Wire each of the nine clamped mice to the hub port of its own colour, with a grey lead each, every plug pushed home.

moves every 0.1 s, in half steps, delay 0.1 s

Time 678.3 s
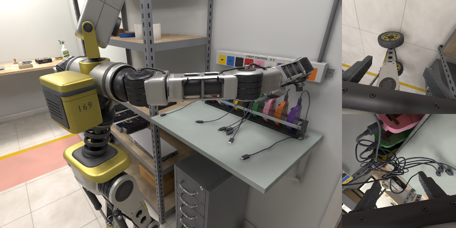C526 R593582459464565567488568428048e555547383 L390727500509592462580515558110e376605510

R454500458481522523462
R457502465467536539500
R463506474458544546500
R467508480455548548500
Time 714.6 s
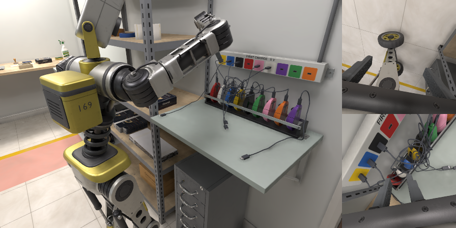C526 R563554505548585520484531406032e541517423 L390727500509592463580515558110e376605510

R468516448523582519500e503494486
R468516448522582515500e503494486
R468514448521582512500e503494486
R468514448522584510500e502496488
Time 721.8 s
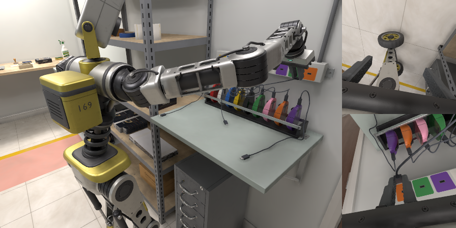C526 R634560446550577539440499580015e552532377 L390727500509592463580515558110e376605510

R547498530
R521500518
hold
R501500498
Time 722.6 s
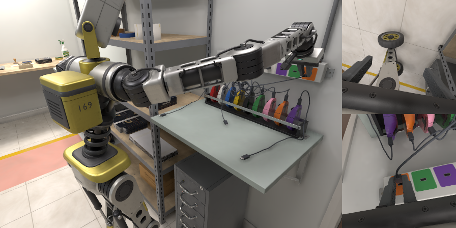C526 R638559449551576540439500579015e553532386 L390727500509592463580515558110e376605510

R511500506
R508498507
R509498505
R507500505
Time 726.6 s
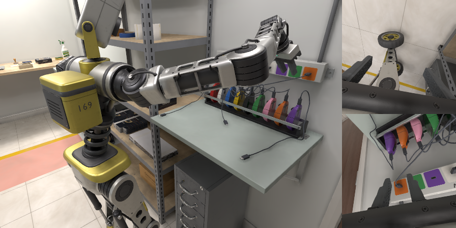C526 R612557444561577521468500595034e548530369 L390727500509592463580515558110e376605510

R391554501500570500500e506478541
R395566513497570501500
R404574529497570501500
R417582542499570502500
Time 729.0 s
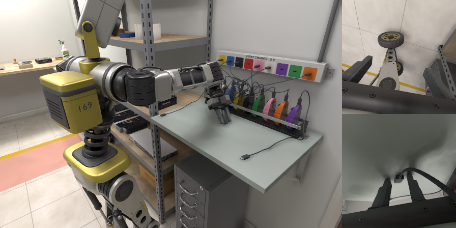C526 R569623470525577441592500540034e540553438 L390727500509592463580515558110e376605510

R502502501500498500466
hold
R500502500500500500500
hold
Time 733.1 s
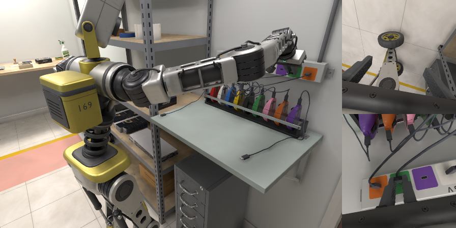C526 R632560461558568545438500579015e553532383 L390727500509592463580515558110e376605510

hold
hold
hold
R512500507501500496500
R519500513
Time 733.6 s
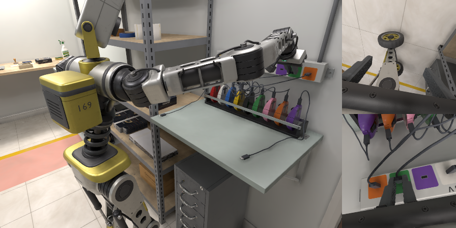C526 R632560462558568545438500578015e553532384 L390727500509592463580515558110e376605510

R521500514503502497500
R519500513504502495500
R521500514
R521500514505500493500
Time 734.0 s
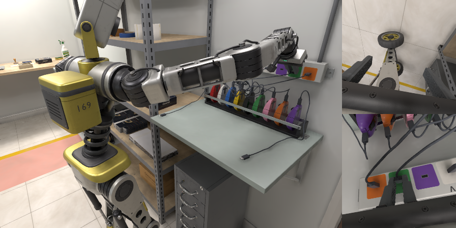C526 R633560462558568545438500579015e553532386 L390727500510592463580515558110e376605510

hold
R522500515
hold
R522500515
R521500514
R517500511504500495500
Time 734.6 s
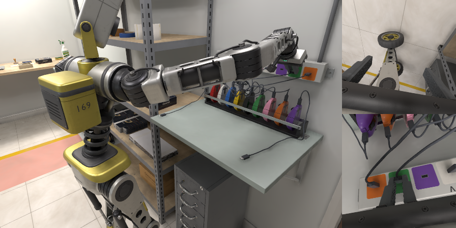C526 R633560462558568545438500579015e553532386 L390727500510592463580515558110e376605510

R511500506503500497500
R506500502501500498500
R503500499501500498511
R500500500
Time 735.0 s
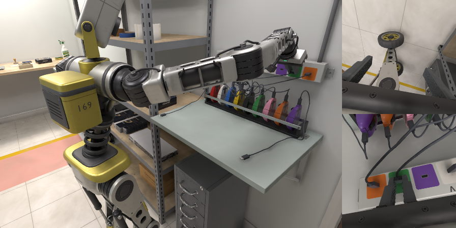C526 R633560462558568545438500579015e553532385 L390727500509592463580515558110e376605510

R500500500500500500500
hold
hold
hold
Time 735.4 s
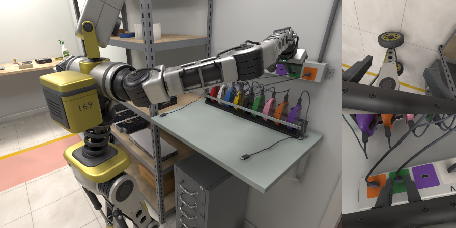C526 R633560462558568545438500579026e553532385 L390727500509592463580515558110e376605510

hold
hold
R501500498
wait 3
R480482484
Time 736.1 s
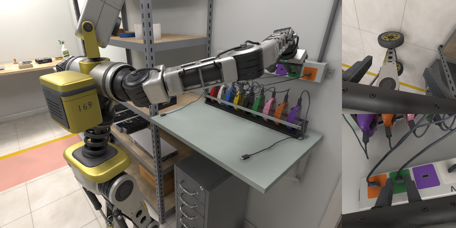C526 R633560462558568545438500579026e553532385 L390727500509592462580515558110e376605510

R458466468496496501500
R437474445477478500500e483492436
R425498430458458499500e483498436
R429518432449446501500e487502453
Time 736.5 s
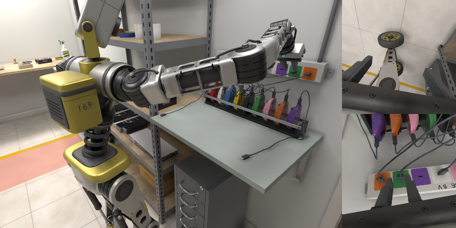C526 R621555451552575542427513567026e550531372 L390727500509592462580515558110e376605510

R436530441445438504500
R443538447447432506500
R446542449450428508500
R448546449454424509500
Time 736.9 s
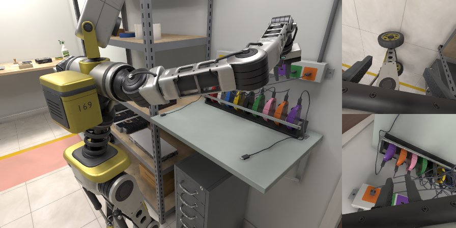C526 R608563439531590530405527516026e549533367 L390727500509592462580515558110e376605510

R451550452459424513500
R452554455464422517500
R454556456470422519500e501506498
R456558458475420521500e502506501
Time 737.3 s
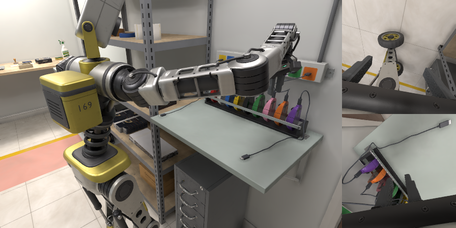C526 R598574428507599515412513454026e549535366 L390727500509592463580515558110e376605510

R457558461479420522500e503510503
R457562461484420526500e503512503
R457560459489420530500
R459558460495422532500
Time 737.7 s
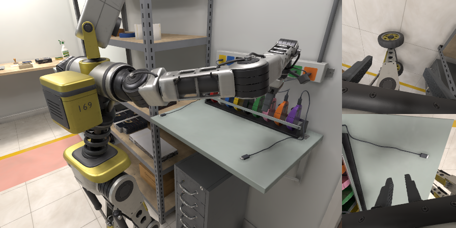C526 R588587420482598499454491412026e549538366 L390727500509592463580515558110e376605510

R459560462498422535500
R459562462503422539500
R457562461507426541500
R456570458510432542500
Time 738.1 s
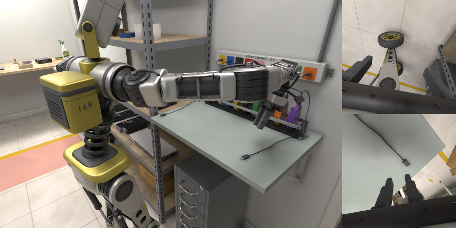C526 R579601411460590483513488402026e551543369 L390727500509592463580515558110e376605510

R454576456513440539500e505518508
R462570465509462527500e501518498
R473554475505484510500e499518491
R486530486501496503500e497508490
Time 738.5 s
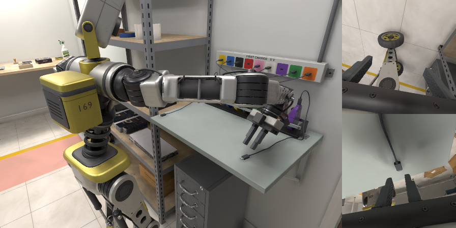C526 R571616403448582475544500410026e551547369 L390727500509592462580515558110e376605510

R497510497
hold
hold
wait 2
R500514500
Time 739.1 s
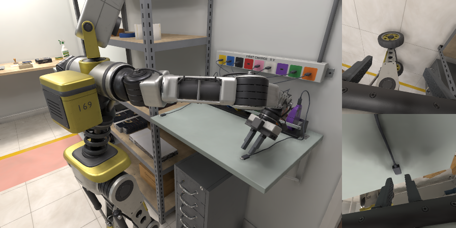C526 R570617403448582475544500410026e551547368 L390727500509592462580515558110e376605510

R498528499
R497530501
R497524501
R498516499501498498500
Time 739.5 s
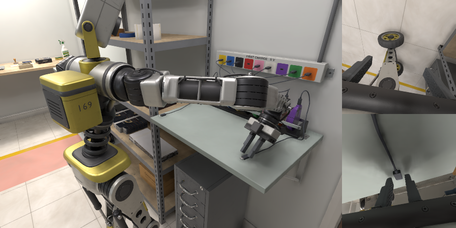C526 R570622403448582475544500410026e552549370 L390727500509592462580515558110e376605510

hold
R500502500500500500500
hold
R500502500500500500474
hold
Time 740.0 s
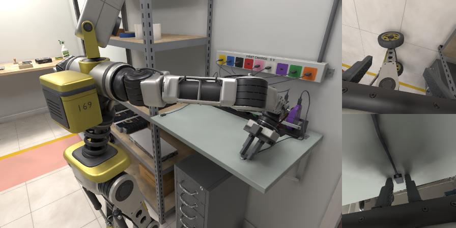C526 R570623403448582475544500410026e552549370 L390727500509592463580515558110e376605510

hold
hold
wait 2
R505472504
R510442512499506497500
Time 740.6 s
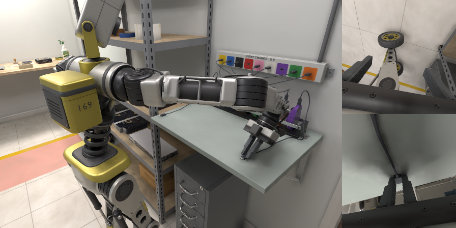C526 R570623403449582474544500410015e552548370 L390727500509592462580515558110e376605510

R521418529493524485500
R531408543485546471500
R535416549484560462500
R536430547486568461500
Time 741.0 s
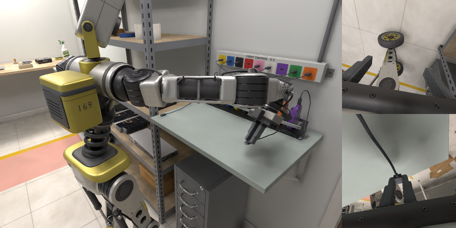C526 R575605410456588480521489403015e551543368 L390727500509592462580515558110e376605510

R537438545488574462500
R536440547492578463500e499474504
R535440549497578467500e498472506
R535440549500580470500
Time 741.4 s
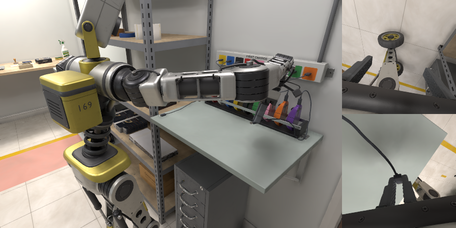C526 R583591420476597493462484409015e550538369 L390727500509592462580515558110e376605510

R536442547504580472500
R538440548508580473500
R538440548513582477500
R535440549518582479500e498476510
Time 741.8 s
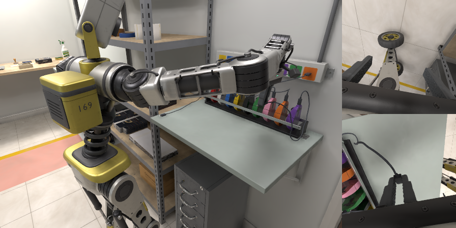C526 R591578431496600506415500448015e550534371 L390727500509592463580515558110e376605510

R537444552521580482500e499474515
R538448554524580485500e499478519
R540454559528580487500e501482522
R541460564534578489500e502484524
